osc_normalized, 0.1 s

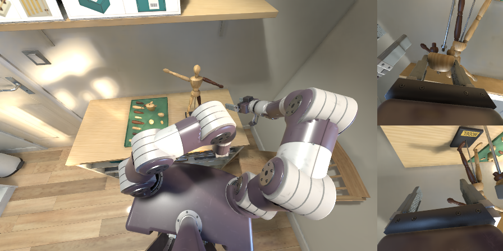R 530 -179 249, 63 51 -58, -60 80 5, 94. L 442 -54 277, 98 20 -1, -20 98 0, 57. Base. Camera 9 8 800, 51 8 -85, 15 -99 0

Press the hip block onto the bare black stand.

[0.000, 0.000, 0.000, 0.000, 0.000, 0.000, -1.00, 0.012, 0.004, 0.003, -0.017, 0.069, 0.000, -0.01, 0.000, 0.000, 0.000]
